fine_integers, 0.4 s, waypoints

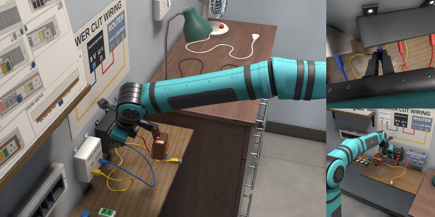R 804 70 115, 37 -20 -90, 6 -97 24, 11. Base. Camera 311 923 921, 30 -76 -57, -93 -37 0
80399,7031,11452,28557,1520,5458,1092,0,0,0

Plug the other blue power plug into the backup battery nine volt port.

81319,7057,11417,28529,1518,5504,597,0,0,0
